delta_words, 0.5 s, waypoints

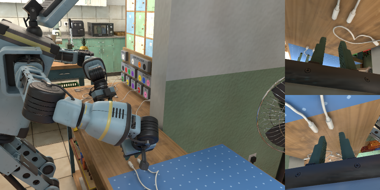R -26 513 723, -25 82 52, -90 1 -44, 28. L -143 472 1017, 38 82 -43, 74 0 67, 28. Base. Camera 568, 1 35 94, 100 -3 0

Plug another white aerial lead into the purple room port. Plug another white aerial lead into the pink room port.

R right 1 down 20 away 3 tipaway 0 L left 2 down 30 cw 1 B500500500
